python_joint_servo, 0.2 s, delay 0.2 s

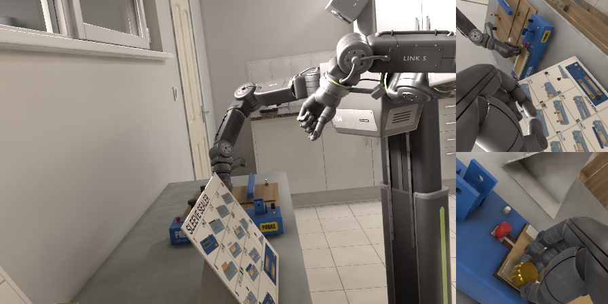R joints 86 67 -121 102 114 -25 -51, 457 -265 84, 0 0 -100, 47 88 0, 12, tips 6 27 103, 21 52 105, 4 51 104, -9 36 47, -18 35 43. L joints 123 76 -111 113 122 -64 -92, 472 268 367, 57 -2 -82, 34 92 21, 0, tips 15 -31 91, 16 -48 92, 6 -37 62, -8 -34 56, -18 -33 50. Torso joints 792. Base. Camera 1009 1031 535, -40 -90 -18, -90 42 -13
right.servo_j([1.504, 1.165, -2.118, 1.774, 1.996, -0.444, -0.889])
right.gripper.move(0.012)
right.move_thumb(0.006, 0.027, 0.103)
right.move_index(0.021, 0.052, 0.105)
right.move_middle(0.004, 0.051, 0.104)
right.move_ring(-0.009, 0.036, 0.047)
right.move_little(-0.018, 0.035, 0.043)
left.servo_j([2.153, 1.332, -1.944, 1.969, 2.125, -1.119, -1.611])
left.gripper.move(0.000)
left.move_thumb(0.015, -0.031, 0.091)
left.move_index(0.016, -0.048, 0.092)
left.move_middle(0.006, -0.037, 0.062)
left.move_ring(-0.008, -0.034, 0.056)
left.move_little(-0.018, -0.033, 0.050)
torso.move(0.792)
base.move(0.000, 0.000, 0.000)

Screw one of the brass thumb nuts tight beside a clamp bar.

right.servo_j([1.515, 1.169, -2.134, 1.789, 1.960, -0.422, -0.830])
right.gripper.move(0.001)
right.move_thumb(0.024, 0.047, 0.095)
right.move_index(0.017, 0.039, 0.100)
right.move_middle(0.005, 0.043, 0.100)
right.move_little(-0.018, 0.034, 0.044)
left.servo_j([2.154, 1.334, -1.944, 1.971, 2.125, -1.120, -1.610])
left.move_middle(0.006, -0.037, 0.063)
left.move_ring(-0.009, -0.034, 0.056)
